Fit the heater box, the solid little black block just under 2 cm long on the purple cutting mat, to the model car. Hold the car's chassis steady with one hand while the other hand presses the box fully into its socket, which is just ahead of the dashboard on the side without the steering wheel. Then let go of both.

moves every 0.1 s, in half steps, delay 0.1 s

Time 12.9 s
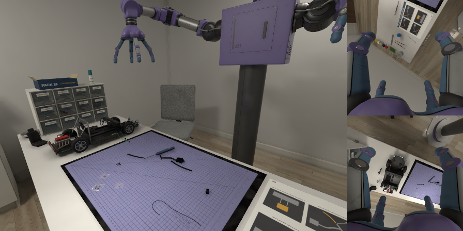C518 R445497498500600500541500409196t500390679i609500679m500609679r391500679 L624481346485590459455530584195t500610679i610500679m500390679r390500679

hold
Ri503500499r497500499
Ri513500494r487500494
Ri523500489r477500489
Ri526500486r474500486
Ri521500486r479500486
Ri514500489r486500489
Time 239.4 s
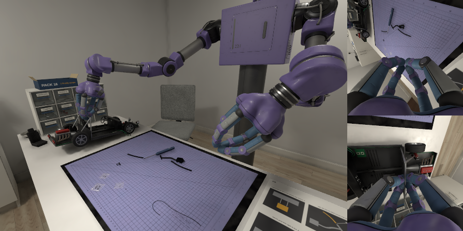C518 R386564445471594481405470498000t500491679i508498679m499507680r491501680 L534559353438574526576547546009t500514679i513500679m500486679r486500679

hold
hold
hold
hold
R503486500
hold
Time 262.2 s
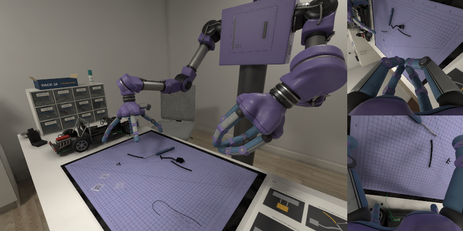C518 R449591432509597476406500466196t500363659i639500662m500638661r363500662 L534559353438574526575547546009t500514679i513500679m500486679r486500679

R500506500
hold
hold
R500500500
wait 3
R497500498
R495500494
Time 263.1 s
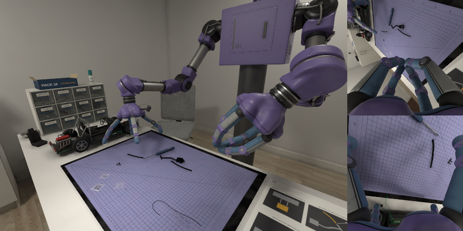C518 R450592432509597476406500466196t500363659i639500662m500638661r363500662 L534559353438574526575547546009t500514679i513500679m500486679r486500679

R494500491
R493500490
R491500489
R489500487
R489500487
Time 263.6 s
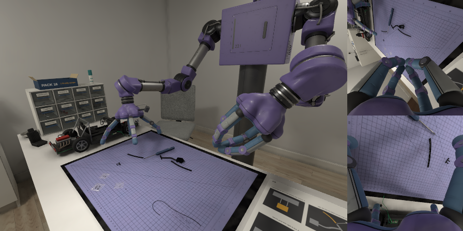C518 R448592429509597476406500466196t500363659i639500662m500638661r363500662 L534559353438574526575547546009t500514679i513500679m500486679r486500679

R489500487
R492500487
R493500485
R495500487
R495500487
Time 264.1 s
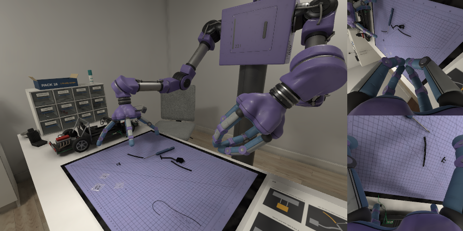C518 R445592426509597476406500466196t500363659i639500662m500638661r363500662 L534559353438574526575547546009t500514679i513500679m500486679r486500679

R496500485
R495500487
R497500490
R496498492
R499500494
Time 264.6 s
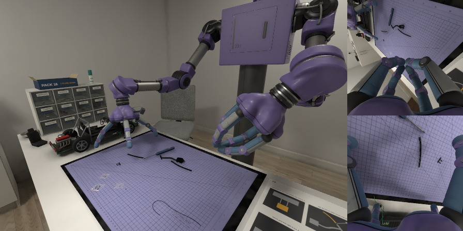C518 R444592422509597476406500466196t500363659i639500662m500638661r363500662 L534559353438574526575547546009t500514679i513500679m500486679r486500679

hold
hold
hold
R502500504
R506498509
R512494514
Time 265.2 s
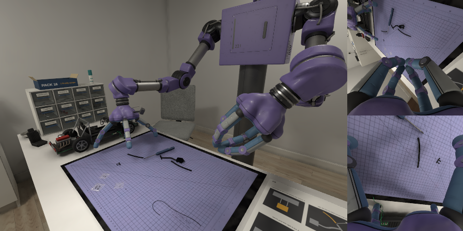C518 R444592422509597476406500466196t500363659i639500662m500638661r363500662 L534559353438574526575547546009t500514679i513500679m500486679r486500679

R518490516
R524488515
R527488510
R528490498
R527494490
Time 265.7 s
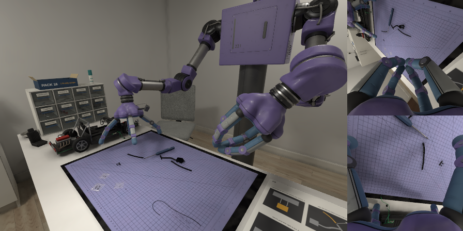C518 R449589425508597476406500466196t500363659i639500662m500638661r363500662 L534559353438574526575547546009t500514679i513500679m500486679r486500679

R523498485
R520504485
R514506488
R507508493
R502508497
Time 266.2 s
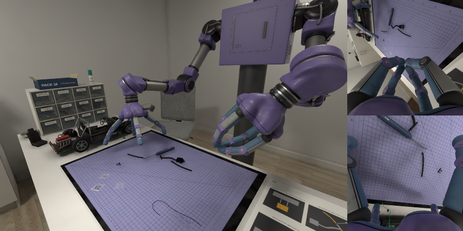C518 R455589422509597476406500466196t500363659i639500662m500638661r363500662 L534559353438574526575547546009t500514679i513500679m500486679r486500679

hold
R500502500
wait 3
R500500497
R499500492
R498500489
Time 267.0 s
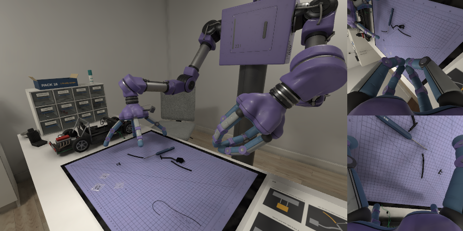C518 R455591421509597476406500466196t500363659i639500662m500638661r363500662 L534559353438574526575547546009t500514679i513500679m500486679r486500679

R498500486
R496500485
R496500485
R496500485
R496500485
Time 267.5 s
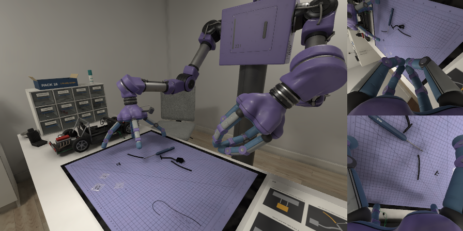C518 R455591417509597476406500466196t500363659i639500662m500638661r363500662 L534559353438574526575547546009t500514679i513500679m500486679r486500679

R497500483
R497500483
R496500485
R496500485
R498500486
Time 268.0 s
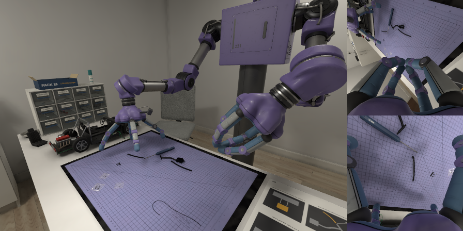C518 R454591413509597476406500466196t500363659i639500662m500638661r363500662 L534559353438574525575547546009t500514679i513500679m500486679r486500679

R497500483
R496500485
R498500486
R498500489
R499500492
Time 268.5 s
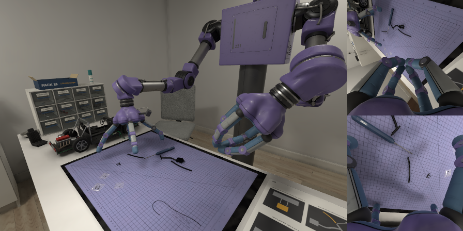C518 R453591409509597476406500466196t500363659i639500662m500638661r363500662 L534559353438574526575547546009t500514679i513500679m500486679r486500679

R499500494
hold
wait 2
R500500503
R501498506
R503492510
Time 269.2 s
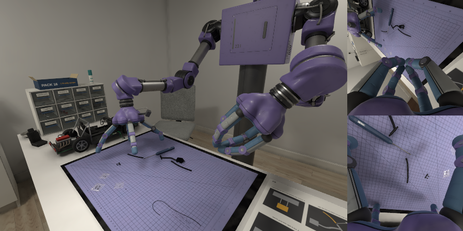C518 R453591408509597476406500466196t500363659i639500662m500638661r363500662 L534559353438574526575547546009t500514679i513500679m500486679r486500679

R504488512
R505478513
R507472515
R507468515
R505468513
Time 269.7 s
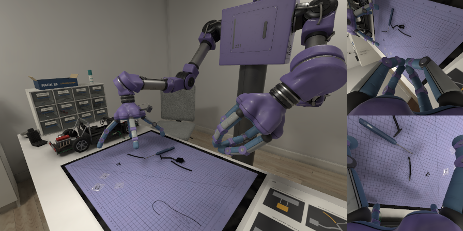C518 R454586412509597476406500466196t500363659i639500662m500638661r363500662 L534559353438574526575547546009t500514679i513500679m500486679r486500679

R504474508
R504486505
hold
hold
R500500500
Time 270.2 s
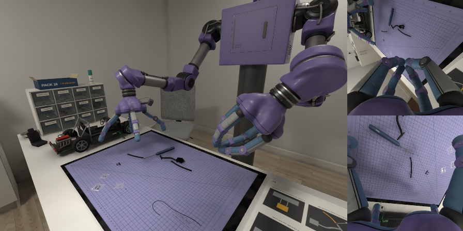C518 R455581414509597476406500466196t500363659i639500662m500638661r363500662 L534559353438574526575547546009t500514679i513500679m500486679r486500679

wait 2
R498506503
R493512507
R488520514
R484526516
R486528517
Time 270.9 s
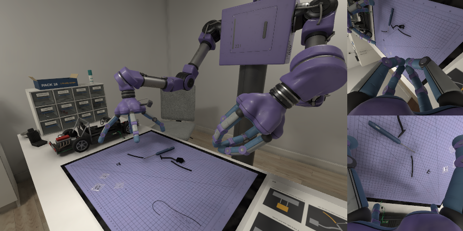C518 R454583415509597476406500466196t500363659i639500662m500638661r363500662 L534559353438574526575547546009t500514679i513500679m500486679r486500679

R486526512
R491522506
R494518501
R499512494
R501508491
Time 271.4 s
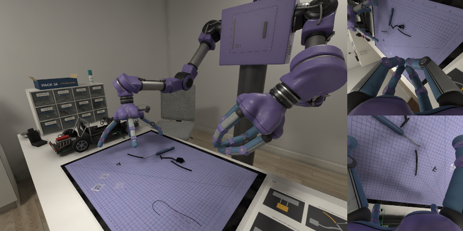C518 R451590418509597476406500466196t500363659i639500662m500638661r363500662 L534559353438574526575547546009t500514679i513500679m500486679r486500679

R502504487
R500500486
R500498483
R502500484
R502500484
